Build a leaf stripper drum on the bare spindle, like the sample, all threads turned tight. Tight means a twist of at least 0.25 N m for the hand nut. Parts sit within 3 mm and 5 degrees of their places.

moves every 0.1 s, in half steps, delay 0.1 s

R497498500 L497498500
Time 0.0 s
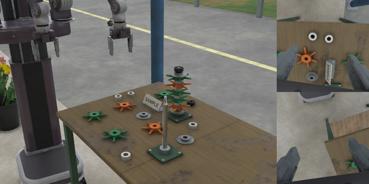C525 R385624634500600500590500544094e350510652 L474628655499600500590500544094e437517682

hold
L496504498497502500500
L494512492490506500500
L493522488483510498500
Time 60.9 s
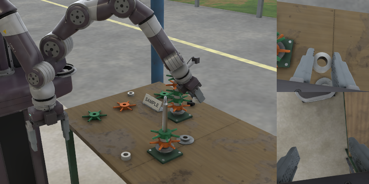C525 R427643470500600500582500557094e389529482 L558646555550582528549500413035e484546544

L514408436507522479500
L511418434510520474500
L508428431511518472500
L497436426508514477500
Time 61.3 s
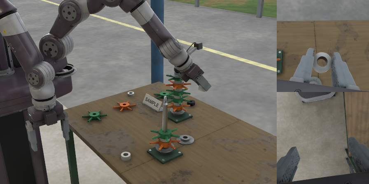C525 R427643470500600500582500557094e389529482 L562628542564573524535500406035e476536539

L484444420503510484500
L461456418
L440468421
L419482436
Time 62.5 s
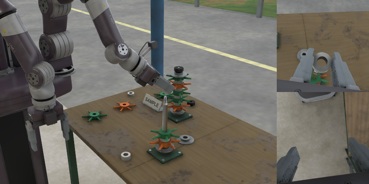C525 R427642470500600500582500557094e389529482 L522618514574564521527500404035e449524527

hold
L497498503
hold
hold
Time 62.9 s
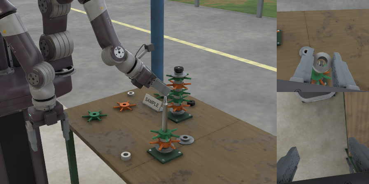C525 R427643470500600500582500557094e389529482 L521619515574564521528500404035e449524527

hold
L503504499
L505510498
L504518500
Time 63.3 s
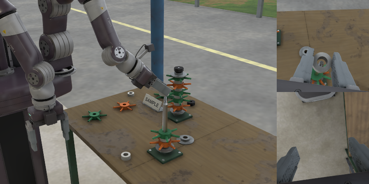C525 R427643470500600500582500557094e389529482 L522621515573564521528500404035e450525526

L499526502
L497534501
L496542500
L496552500
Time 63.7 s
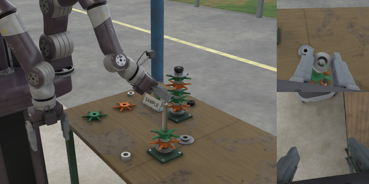C525 R427642470500600500582500557094e389529482 L522627515573564521528500404035e452528524

L498560499
L498578499
L498588499
L496588500
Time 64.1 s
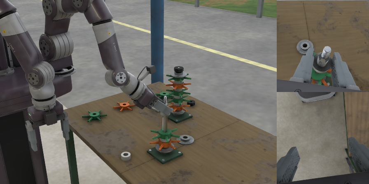C525 R427642470500600500582500557094e389529482 L522642515573564522528500404035e458538520

L496576498
L496556498
L496536498
L496518500
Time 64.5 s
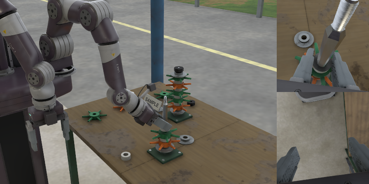C525 R427642470500600500582500557094e389529482 L522657515573564522528501404035e464553514

hold
hold
hold
L498500499500500500515
hold
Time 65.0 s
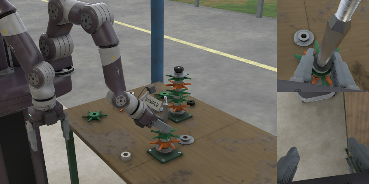C525 R427643470500600500582500557094e389529482 L522658515574564522528501404043e464554514

hold
hold
L486490498498498499500
L467482491497494501500
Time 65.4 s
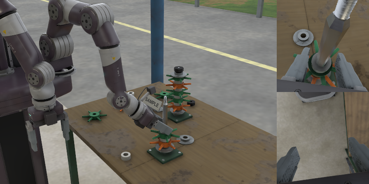C525 R427643470500600500582500557094e389529482 L521658515574564522528500404050e464554514

L441482486499480502500
L414490480498462504500
L398502483497446505512
L391510493497432507500
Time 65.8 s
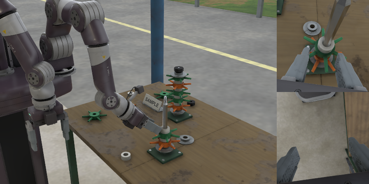C525 R427642470500600500582500557094e389529482 L506656511565566537550499414062e455551505

L393514508497424507500
L399514517495422506500
L407512525493422506500
Re500502500 L416508529496422505500e517504488
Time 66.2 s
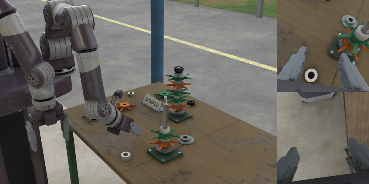C525 R427643470500600500582500557094e389529482 L485658514535569563588499452062e452553497

L425506533496424505500
L430504538497422503500
L435502540495422502500
L440500543496422500500
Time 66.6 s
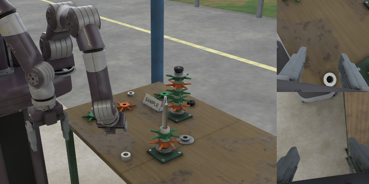C525 R427643470500600500582500557094e389529482 L471659521497572570600499505062e458552499

L447498544497422501500
L453496544497422501500
L459496545496422500500
L465496548498422499500
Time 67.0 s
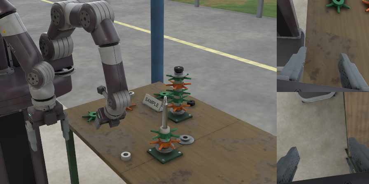C525 R427642470500600500582500557094e389529482 L462659529465573559586499551062e465551506

L470494546498424499500
L476492546498424499500
L483492547498426499500
L488494550499424497500
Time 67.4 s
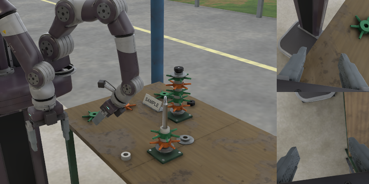C525 R427643470500600500582500557094e389529482 L457658539438574526539500592062e477547530

L494494550501426498500
L502492554501426498500
L509492553501426498500
L514494555501426498500
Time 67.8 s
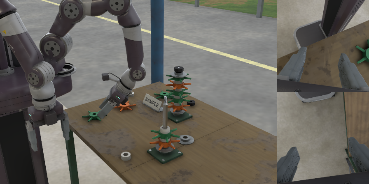C525 R427643470500600500582500557094e389529482 L457657549434575494492500600062e480546548

L520494558501426498500
L525496560501426498500
L533496562501426498500
L539498564503426499500
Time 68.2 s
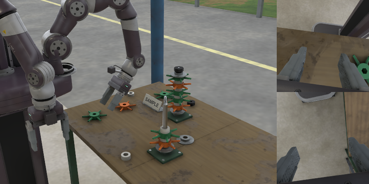C525 R427642470500600500582500557094e389529482 L463656562450575457435501576062e475546579

L546498568503426499500
L551500570501426498500
L556502574501426498500
L563504578500426500500
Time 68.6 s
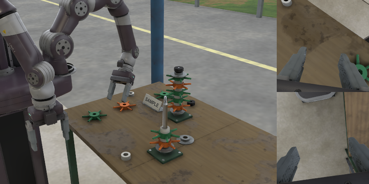C525 R427642470500600500582500557094e389529482 L472656575476576440407501538062e468547592

L570504583500426500500
L575506586501426498500
L580508588501428498500
L582512589501430498500
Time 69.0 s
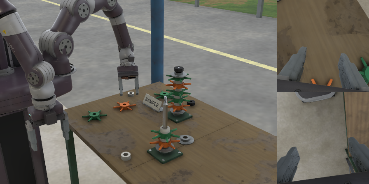C525 R427642470500600500582500557094e389529482 L487658593510576435401500484062e462551604

L582514589501434498500
L582514589501436498500
L582514589501440498500
L580516588501444498500
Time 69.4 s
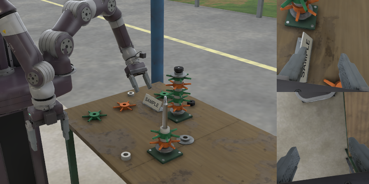C525 R427642470500600500582500557094e389529482 L506661615541575449422499437062e460560612

L580518588501446498500
L579520585501450498500
L577522582502454496500
L572524578502460496500
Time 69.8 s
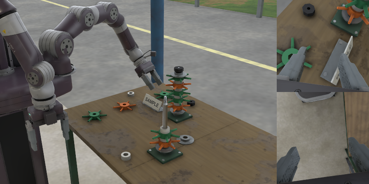C525 R427642470500600500582500557094e389529482 L520665632556575464447499415062e462568615

L559524563502468496500
L541524541501478498500
L523518522501488498500
L511508505
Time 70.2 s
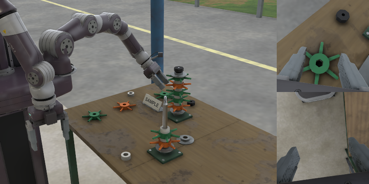C525 R427642470500600500582500557094e389529482 L531671644562574476465499406062e465579616

hold
hold
hold
hold
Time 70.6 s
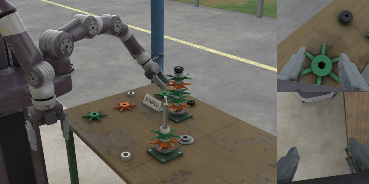C525 R427642470500600500582500557094e389529482 L532671644563574477466500406062e465581616

hold
hold
L500498496
hold
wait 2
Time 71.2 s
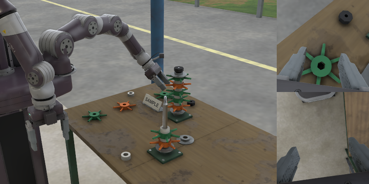C525 R427642470500600500582500557094e389529482 L532672644563574477466500406062e465581616

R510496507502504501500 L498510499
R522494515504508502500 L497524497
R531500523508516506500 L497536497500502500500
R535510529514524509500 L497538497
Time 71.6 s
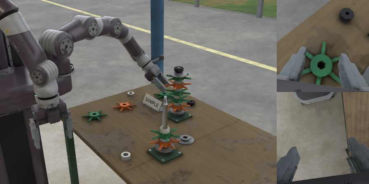C525 R430642472499600502584500554094e390530483 L532675644563574477466500406062e465584616

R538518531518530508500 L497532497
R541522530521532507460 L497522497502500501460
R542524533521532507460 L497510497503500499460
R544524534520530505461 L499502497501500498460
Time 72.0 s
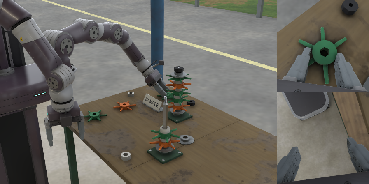C525 R439646479494599516594501535073e397536482 L532681644563574477465500406035e465590616

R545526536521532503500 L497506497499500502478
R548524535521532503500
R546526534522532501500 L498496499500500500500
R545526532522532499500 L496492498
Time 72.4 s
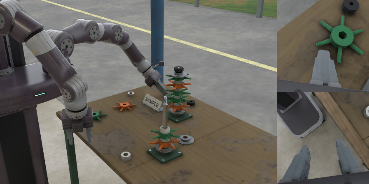C525 R450652488496594533599501510050e406548481 L532682643563574477465500406000e465591616

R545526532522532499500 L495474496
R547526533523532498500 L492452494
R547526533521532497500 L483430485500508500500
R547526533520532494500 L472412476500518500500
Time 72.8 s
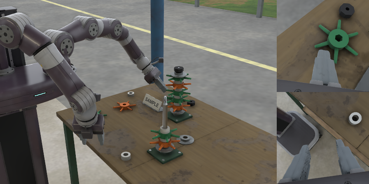C525 R460657495505588547599501488050e411557479 L530673642562574476463501407000e465581616

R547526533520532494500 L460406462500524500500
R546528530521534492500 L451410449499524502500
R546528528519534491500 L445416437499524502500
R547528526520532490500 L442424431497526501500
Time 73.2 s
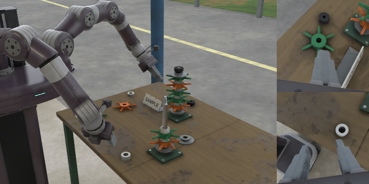C525 R469662501518581556595501468050e413564479 L523657635558575468451501413000e462566614

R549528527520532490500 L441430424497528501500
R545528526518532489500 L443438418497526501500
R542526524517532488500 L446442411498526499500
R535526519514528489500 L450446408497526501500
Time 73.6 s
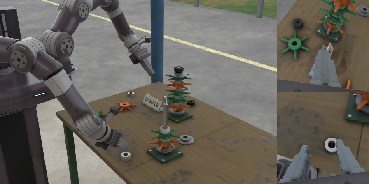C525 R479668507536571561586501448050e415573481 L511643619552574458437501423000e457548608

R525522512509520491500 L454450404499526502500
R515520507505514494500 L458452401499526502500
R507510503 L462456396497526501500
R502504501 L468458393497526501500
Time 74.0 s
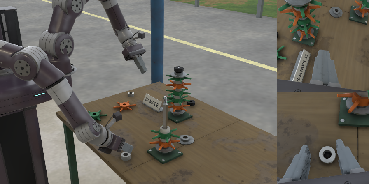C525 R484673510548564560578500438050e415581483 L501632596543575449423501437000e452532595

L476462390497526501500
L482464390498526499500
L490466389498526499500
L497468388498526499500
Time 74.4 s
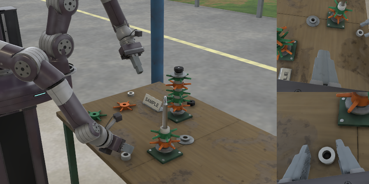C525 R485673510548564560578500437050e415581483 L498626577534575443414501449000e451525585

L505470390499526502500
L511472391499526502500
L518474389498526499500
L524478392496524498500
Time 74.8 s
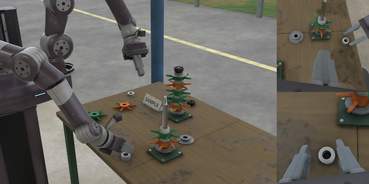C525 R485673510548564559578500437050e415581483 L500621554523575438406500466000e452520572

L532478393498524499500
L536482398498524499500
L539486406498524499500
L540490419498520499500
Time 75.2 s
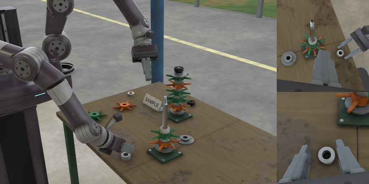C525 R485673510548564559578500437050e415581483 L509617530510575435401500484000e458520560

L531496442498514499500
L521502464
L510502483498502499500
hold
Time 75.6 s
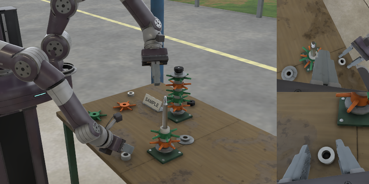C525 R485673510548564559578500437050e415581483 L514618522506575434400500491000e463523556

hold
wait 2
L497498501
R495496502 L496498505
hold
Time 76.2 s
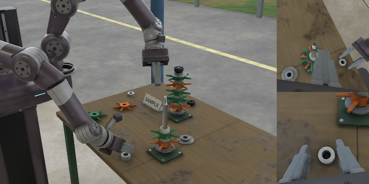C525 R485673510548564560578500437050e415581483 L514618522506575434400500491000e463523556

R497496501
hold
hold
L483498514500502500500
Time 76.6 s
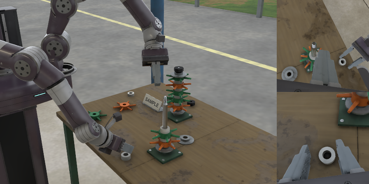C525 R485672510548564560578500437050e415581483 L514617522506575434400500491000e463523556

L464502530500504500500
L448514546498508499500
L435530558500512500540
L428542566500514500540
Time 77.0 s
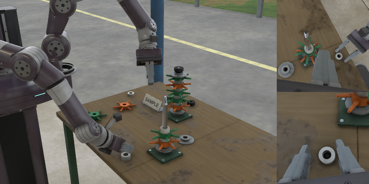C525 R484672510548564560578500437050e415581483 L504621531503574433400500496012e461523561

L425548567500514500540
L425552567502516501522
L424554568502516501500
L421554569502516501500
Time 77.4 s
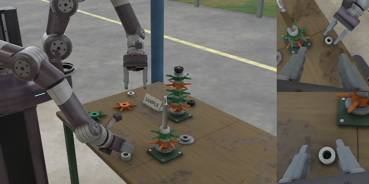C525 R485672510548564560578500437050e415581483 L489631545496574433400501506062e462527571

L424554568502516501500
L425556567502516501500
L425556567502516501500
L427556567504516502500
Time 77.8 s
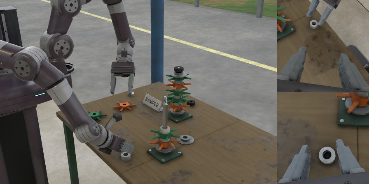C525 R484672510548564560578500437050e415581483 L476641557490574433401501516062e462533580

L425556567504516502500
L427558567504516502500
L425558567502516501500
L427560567502516501500
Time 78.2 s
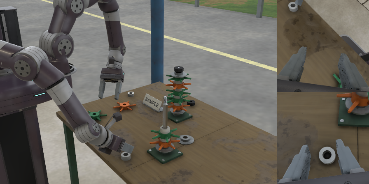C525 R484672510548564560578500437050e415581483 L461653570483574435403501526062e460542594

L428560566504518502500
L432558561504516502500
L440552554504514502500
L455544541502512501500
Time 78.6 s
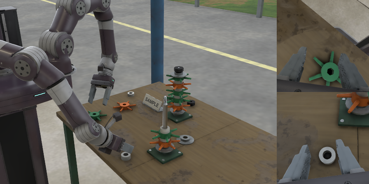C525 R484672510548564559578500437050e415581483 L445667584475574437407501537062e453556609

L472532527
L487518514
hold
L497500501503502499500
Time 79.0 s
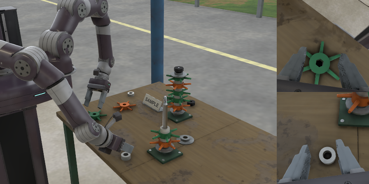C525 R484672510548564559578500437050e415581483 L442671588474574438408500540062e451560613

hold
hold
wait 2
L499498497
hold
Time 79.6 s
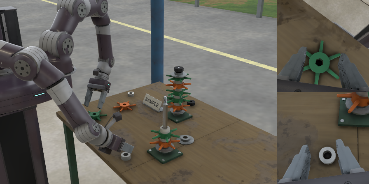C525 R484672510548564559578500437050e415581483 L442671588473574439409500540062e451560612

L501500498
hold
L498498499
hold
L497506497
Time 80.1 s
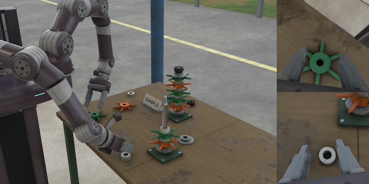C525 R484672510548564559578500437050e415581483 L442671588473574439409500540062e451560612

L498518495
L497530492500498500500
L496538494
L496536494
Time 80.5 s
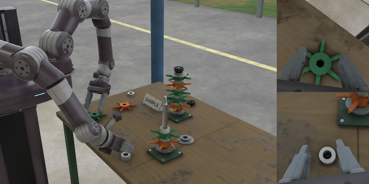C525 R484672510548564559578500437050e415581483 L442675587474574439408500540062e452563613

L497528497
L499516497
L500506500
hold
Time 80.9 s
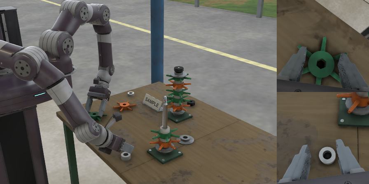C525 R484672510548564559578500437050e415581483 L442681586474574438408500540062e453569614

hold
L498498499500500500460
L498498499500500500460
L498498499500500500460
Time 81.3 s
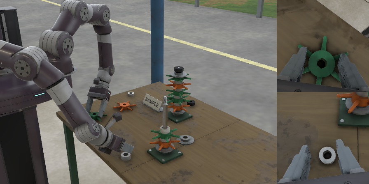C525 R484672510548564559578500437050e415581483 L442681587474574438408500540047e453569614

L498498499500500500490
L503488495500500500490
L510468489500498500490
L524446476500494500500
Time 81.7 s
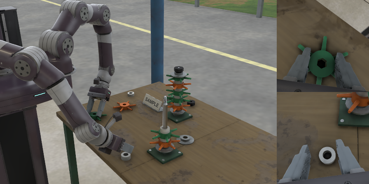C525 R484672510548564559578500437050e415581483 L442681586474574438408500540047e453569614

L541432459500490500500
L557424445498486499500
L564424437498486499500
L570426435498484499500
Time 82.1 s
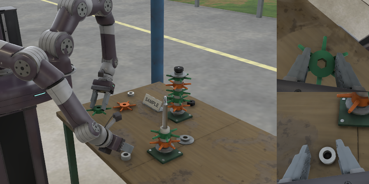C525 R484672510548564559578500437050e415581483 L452666577478575438406500533047e459552603

L570430435496484498500
L571430434496484498500
L571430432496484498500
L573432433496484498500
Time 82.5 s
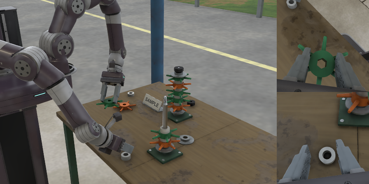C525 R484672510548564559578500437050e415581483 L465653566484575436403499524047e462543592

L573434433496484498500
L574436431498484499500
L574434431498484499500
L574436431496484498500
